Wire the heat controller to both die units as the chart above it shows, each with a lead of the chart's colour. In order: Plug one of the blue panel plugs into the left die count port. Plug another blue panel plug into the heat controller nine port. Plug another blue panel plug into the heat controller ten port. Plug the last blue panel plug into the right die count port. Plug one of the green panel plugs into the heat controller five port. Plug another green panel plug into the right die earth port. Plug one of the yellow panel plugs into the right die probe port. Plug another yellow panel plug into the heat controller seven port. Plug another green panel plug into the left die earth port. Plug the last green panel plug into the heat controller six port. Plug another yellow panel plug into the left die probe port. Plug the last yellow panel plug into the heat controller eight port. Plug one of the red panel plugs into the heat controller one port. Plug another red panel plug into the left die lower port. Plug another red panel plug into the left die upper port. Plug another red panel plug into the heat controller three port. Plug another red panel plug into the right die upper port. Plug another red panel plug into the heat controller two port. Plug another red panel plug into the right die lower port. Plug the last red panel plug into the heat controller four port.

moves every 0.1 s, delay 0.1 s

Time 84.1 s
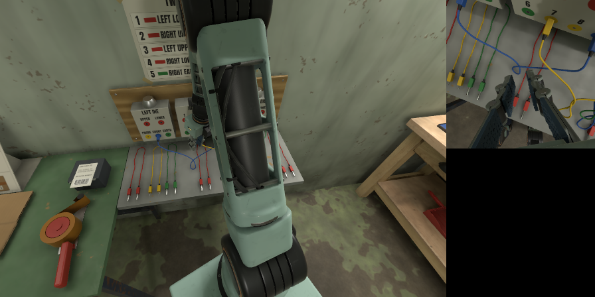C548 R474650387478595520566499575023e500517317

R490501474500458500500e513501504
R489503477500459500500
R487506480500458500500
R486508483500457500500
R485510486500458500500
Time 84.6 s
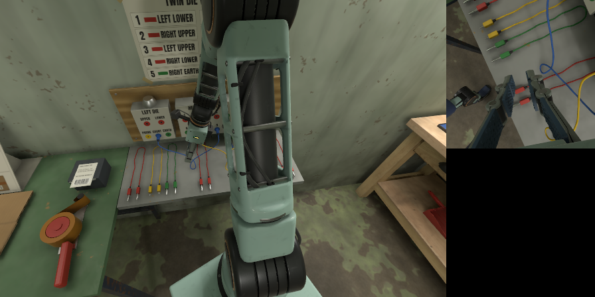C548 R468651373471596498492499600023e508517320

R484511490500458500500
R483513494500458499500
R482514497500458500500
R481516498501458500500
R482517498501459500500
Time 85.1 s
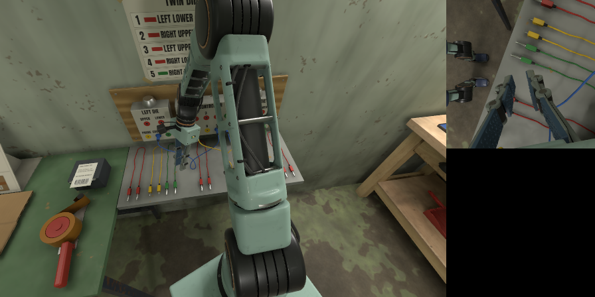C548 R459658369482596477423500563023e504526332

R482518498501460500500
R483519498501461501500e478523515
R486519498500466500500
R490516499501473500500
R495513500501481500500
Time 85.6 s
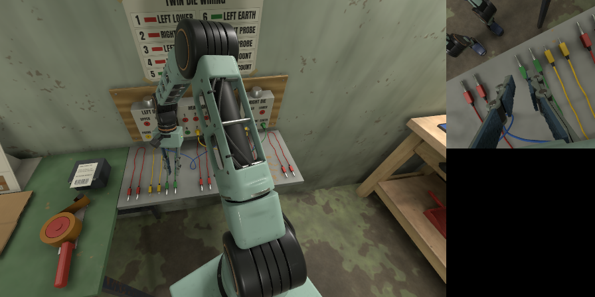C548 R451668368501595470400500497023e494539341

R499510500501490500500
R500507499
R500502500500499501500
hold
hold
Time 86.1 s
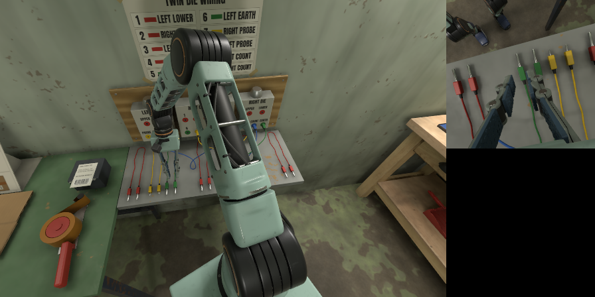C548 R450672368505596471402500482023e491543343

R499506500
R499513500
R500520500
R500524500
R500522500
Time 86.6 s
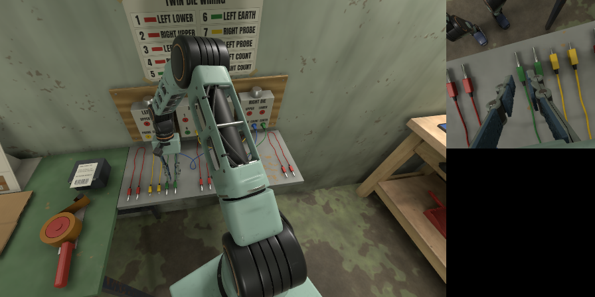C548 R450678368505596471402500482023e490547345

R499518500
R500512500
R500507500500500500477
hold
hold
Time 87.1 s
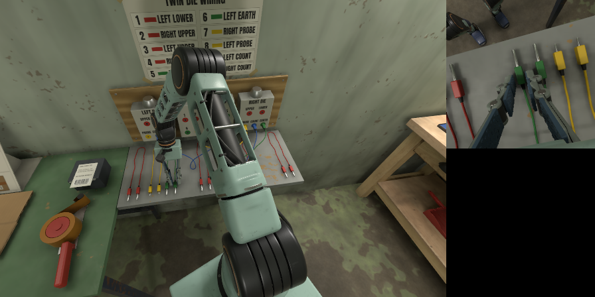C548 R450686368505595471402500482016e488553348

hold
hold
hold
R500499500
R500494500500503500500
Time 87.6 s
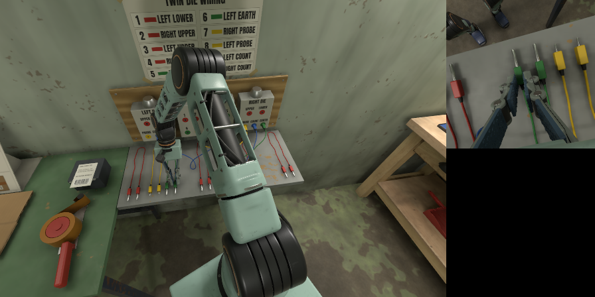C548 R450686368505596471402500482012e488553348

R500488500500508500500
R501481502500517500500
R502476506499527500500
R500473512499536500500
R499473517499540500500
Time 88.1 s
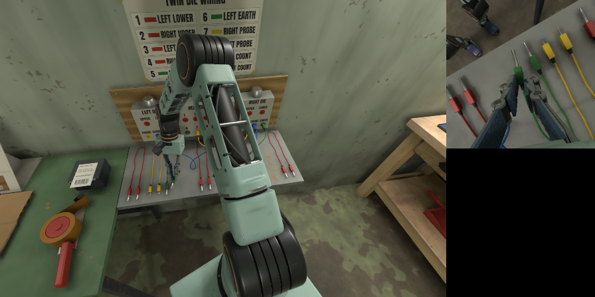C548 R450676370495596471401500515012e492546346

R498475519499541500500e508481489
R497477519499542500500
R496478520499544500500
R497481518499542500500
R497484516499542500500
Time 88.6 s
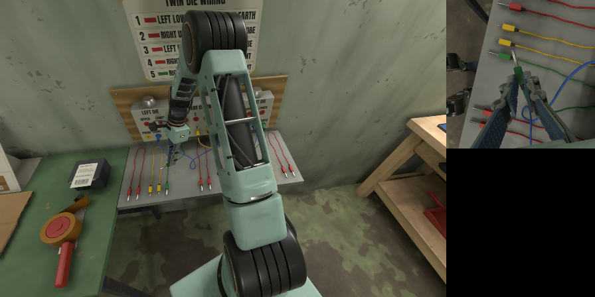C548 R448664380476596483443500582012e497536339

R496485515500543500500
R496488512500544500500
R496491508500544500500
R496494504499544500500
R496497501499545500500e472490473
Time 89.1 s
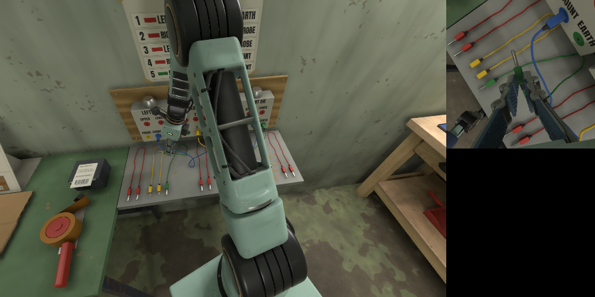C548 R446657387471595506521500598012e494527329

R496500500499545499500
R495501500499544499500
R494501506500543499500
R494501511500541499500
R494501517500535500500
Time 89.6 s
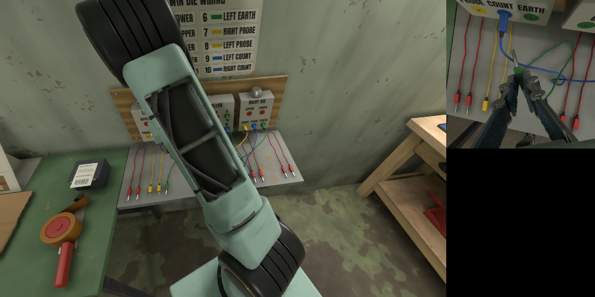C548 R444656389485596525586500550012e476525315

R494501519500527500500
R497501517500517500500
R498501513500507500500
R499501507500502500500
hold
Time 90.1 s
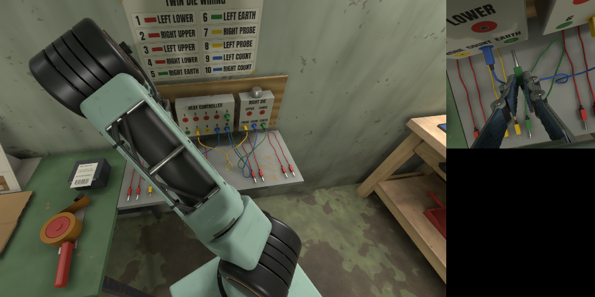C548 R442656397495596529599500517012e461534311

R500500500
hold
R500500501
R500500504
R500500507
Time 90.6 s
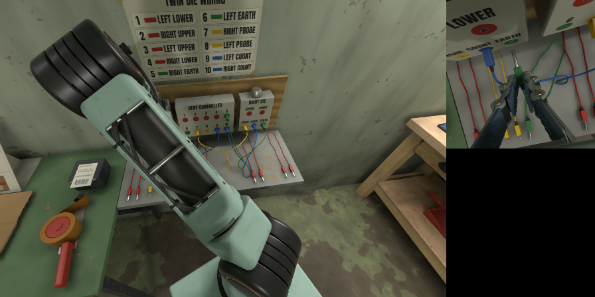C548 R441656398495595529599500517012e461535311

R500500508
R499500508
R498500509
R498500510
R498500512
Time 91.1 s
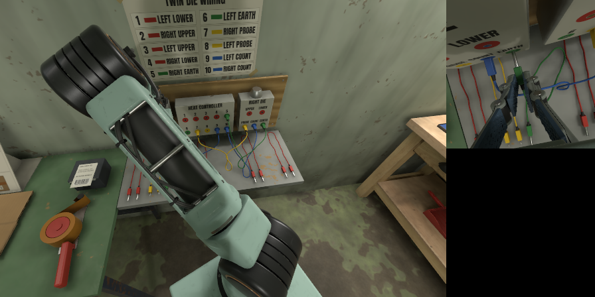C548 R441657402495596529599500517012e460537314

R499500512
R498500513501500501500
R498500514
R498500515
R498500518
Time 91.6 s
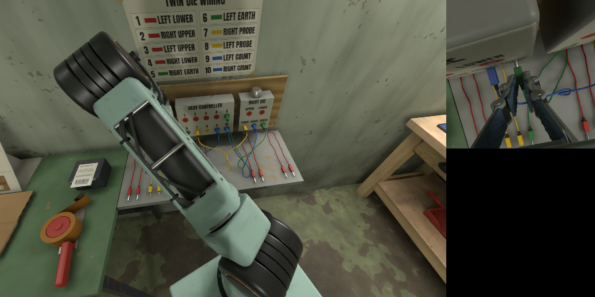C548 R440657407495596527599500517012e460540318

R498500517
hold
R500500504
R501500499e497498494
Re497499494
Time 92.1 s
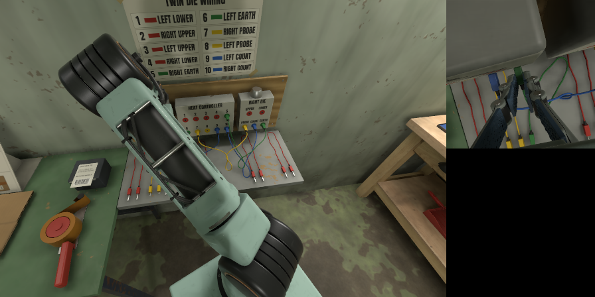C548 R440657408495596528599500517012e460541319

R501499499
hold
hold
R501499499500501500511
hold
hold
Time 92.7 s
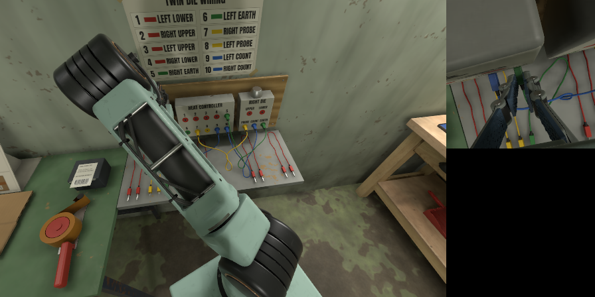C548 R440657408495596529599501517013e460540317

hold
R499497499
R500490497
R502484487500497500500
R505482472500492500500
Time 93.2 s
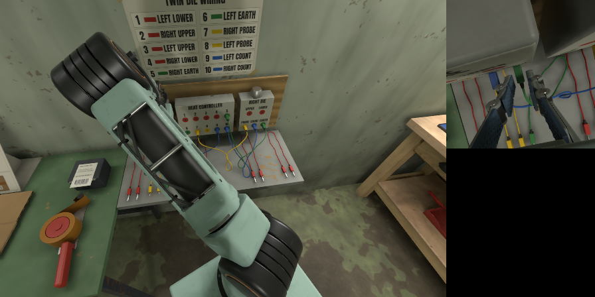C548 R440654407495596529599501516023e460539316

R507485461500483500500
R508492455501473500500
R508498456501465499500
R506499459500461499500
R505499464499460500500
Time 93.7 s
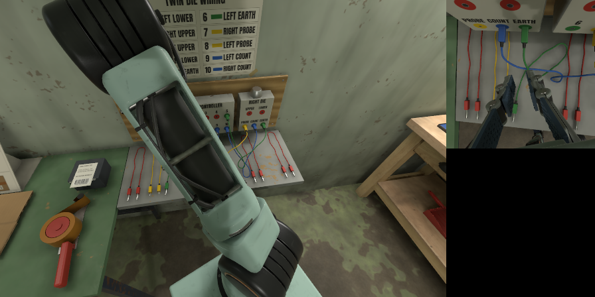C548 R444649387484595526585500553023e475522309

R504499468499459500500
R503501472500459500500
R502502475500459500500
R501504478499459500500e511503513
R500507481500457500500e506507516
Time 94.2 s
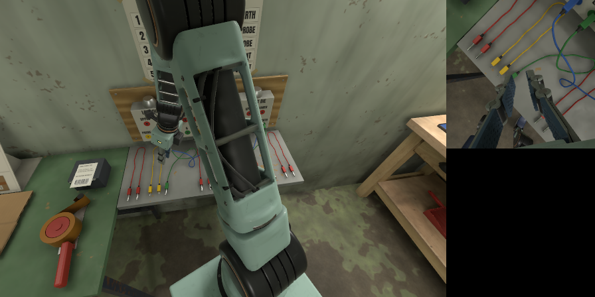C548 R446649370471595508525500597023e493517313

R499510486500458500500
R499511490500458499500
R497512494500457500500
R495515498500457500500
R495516501500458500500
